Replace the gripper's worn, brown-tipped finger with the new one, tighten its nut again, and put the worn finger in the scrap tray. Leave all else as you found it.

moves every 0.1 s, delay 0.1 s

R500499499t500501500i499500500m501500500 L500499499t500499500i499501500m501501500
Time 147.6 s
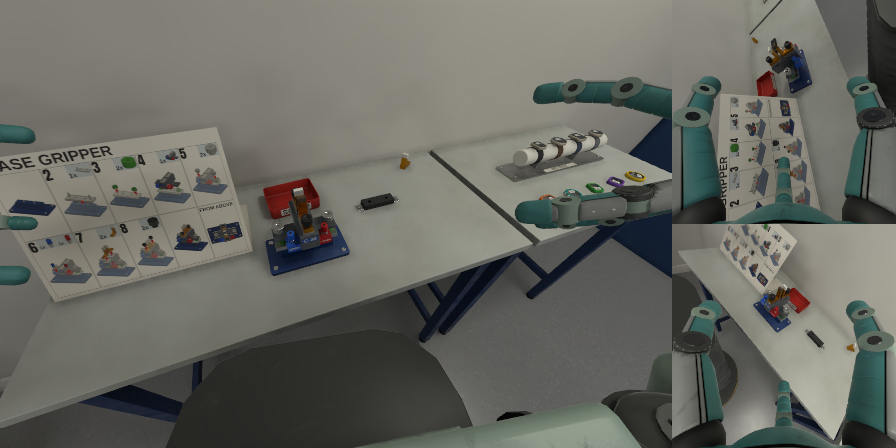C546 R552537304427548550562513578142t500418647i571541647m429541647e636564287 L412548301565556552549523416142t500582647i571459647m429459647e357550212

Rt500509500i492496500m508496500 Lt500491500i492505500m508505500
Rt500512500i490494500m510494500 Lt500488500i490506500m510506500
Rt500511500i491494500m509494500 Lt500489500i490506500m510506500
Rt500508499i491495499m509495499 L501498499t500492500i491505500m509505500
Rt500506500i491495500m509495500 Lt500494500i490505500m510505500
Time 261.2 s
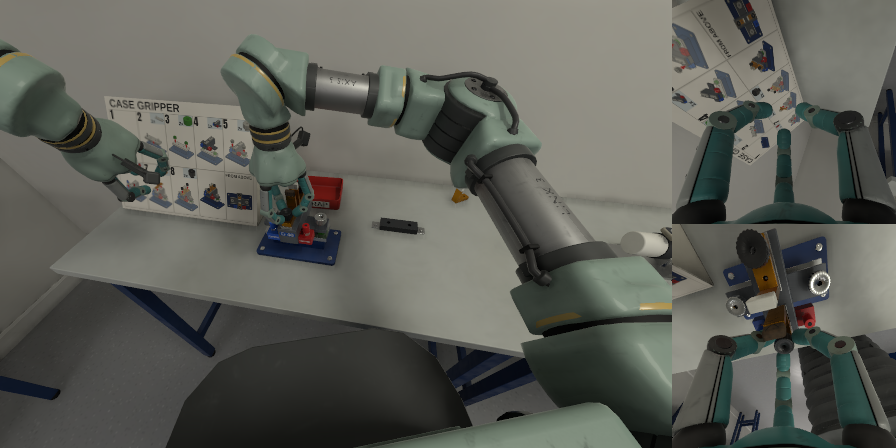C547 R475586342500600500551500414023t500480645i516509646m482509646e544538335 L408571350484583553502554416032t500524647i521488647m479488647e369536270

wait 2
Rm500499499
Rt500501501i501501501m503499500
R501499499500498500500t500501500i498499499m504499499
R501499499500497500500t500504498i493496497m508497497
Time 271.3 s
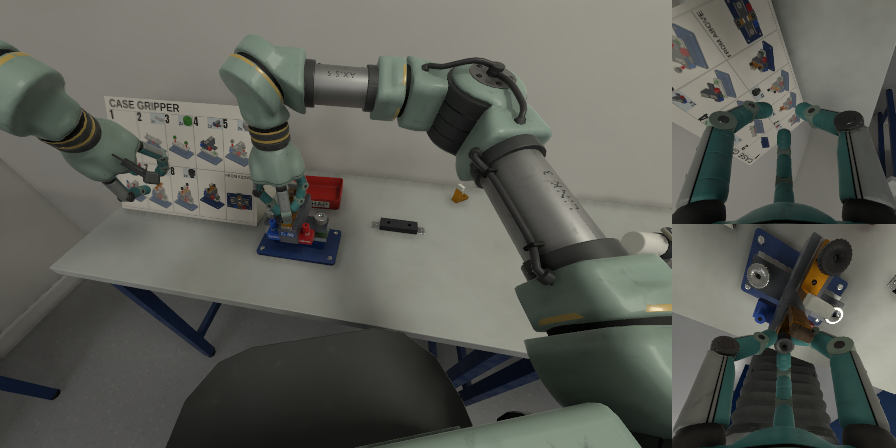C547 R475586342500600500597500476019t500483646i515509645m485508645e545533334 L408571350484583553502554416032t500524647i521488647m479488647e368536270

R501498499500531500500t500498500i501501500m499501500
R501498499500549501500i501501500m498501500
R501498499500561500500
R502499499500561500500e498513502
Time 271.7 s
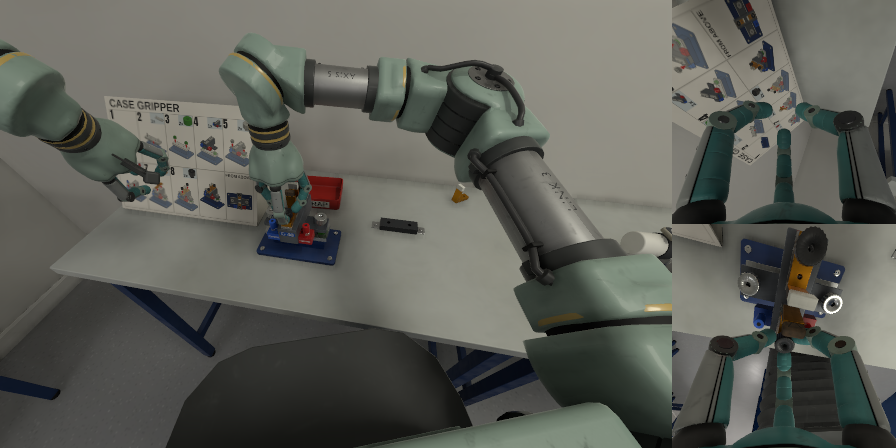C547 R475586342500600500585500447023t500481646i517510646m483510646e544535335 L408571350484583553502554416032t500524647i521488647m479488647e368536270

R501499499500543500500
hold
R501498499500506500500
hold
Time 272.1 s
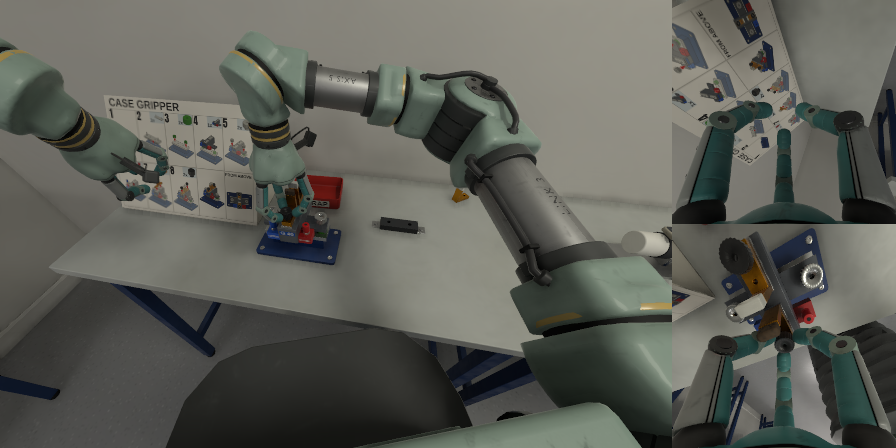C547 R475585342499600500543500409024t500481646i517510646m483510646e544537335 L408571350484583553502554416032t500524647i521488647m479488647e369535270

hold
R501499499501499500500t500502501i498499501m502499501
R501500499501497500500t500501500i498499500m502499500
R502500499500494500500t500504498i494496497m506497497
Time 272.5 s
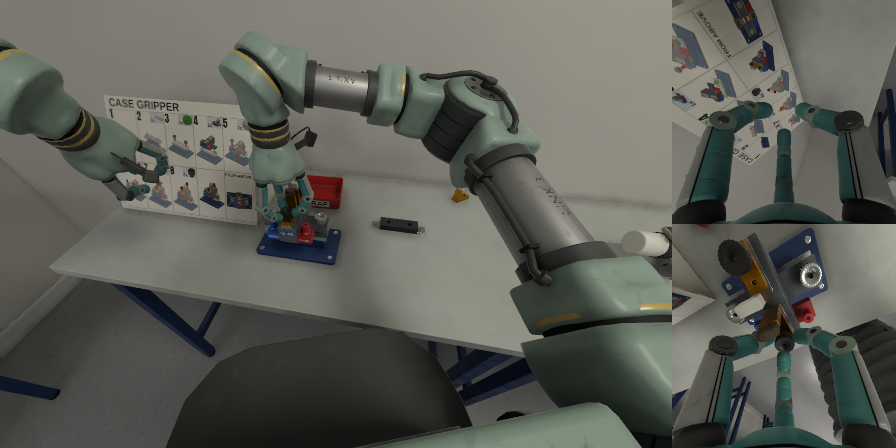C547 R475585342500600500542500409023t500481646i517510646m483510646e544537335 L408571350484583553502554416032t500524647i521488647m479488647e369535270

R502499499500488500500m505497497
R501499499500470500500t500503499i496497498m503498498
R501499499500452500500t500503499m504499498
R501498499500439500500e501491498
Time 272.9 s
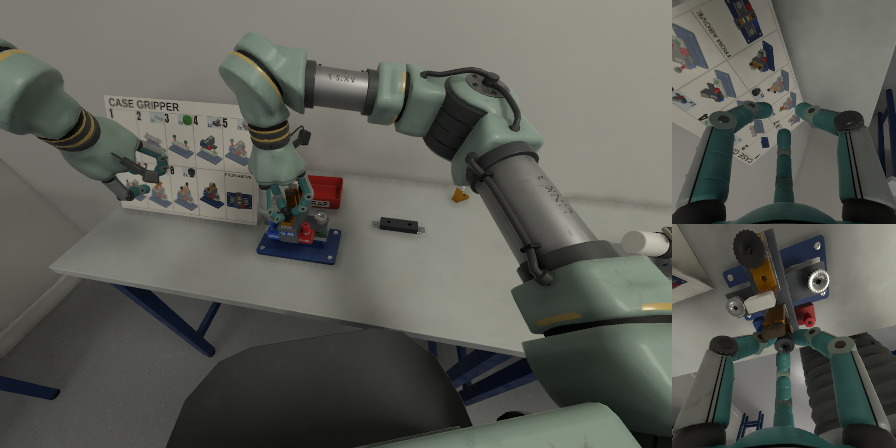C547 R475586342500600500556500417021t500482645i516510645m484508645e544536335 L408571350484583553502554416032t500524647i521488647m479488647e369535270

R501498499500439500500i496496498m505499498
R501499499500457500500t500504498i495496497m506498498
R502499499500479500500t500505498i494495497m507497497
Rt500504499i495496498m506498498
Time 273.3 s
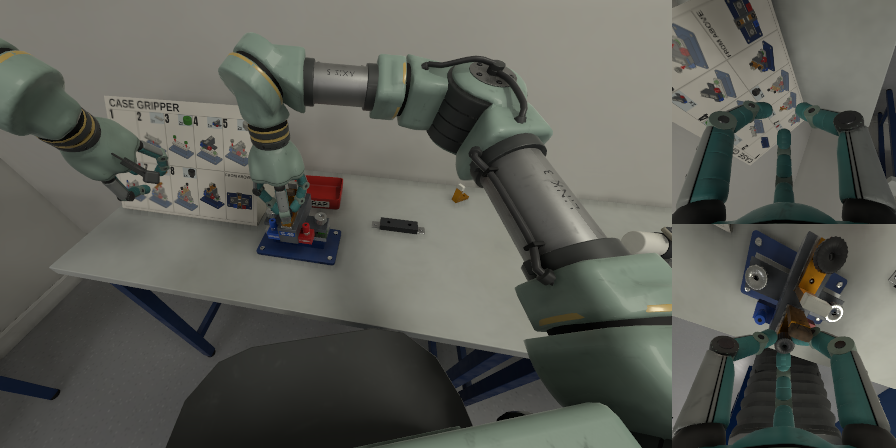C547 R475586342500600500597500475020t500482645i516510645m484508645e544533334 L408571350484583553502554416032t500524647i521488647m479488647e369535270

Rt500502499i497497498m504499498
hold
hold
Rt500503499
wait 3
R502499499500505500500t500502499i498499499m502500499
R502498499500512500500t500500499i499500500m501500500
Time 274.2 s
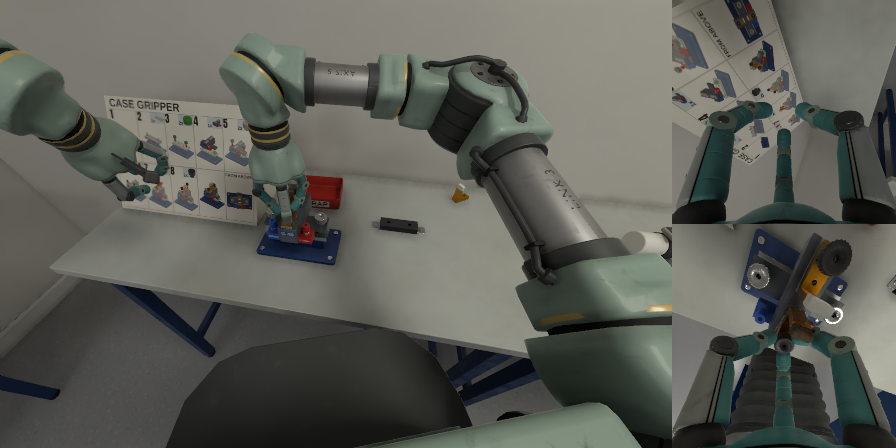C547 R475586342500600500597500477021t500482646i516509645m484509645e545533334 L408571350484583553502554416032t500524647i521488647m479488647e369535270

R502498499500531501500t500499500i501500500m499500500
R502498499500548501500
R501499499500561500500e497515503
R501500499500561500500
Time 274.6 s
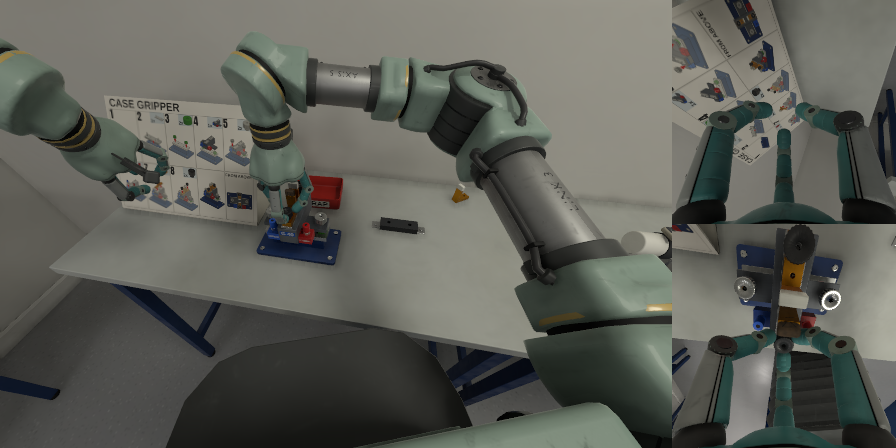C547 R475586342499600500579501439023t500481646i517509645m483509645e545534335 L408571350484583553502554416032t500524647i521488647m479488647e369535270

R501499499500543500500
R501499498500521500500
Ri499500500
hold
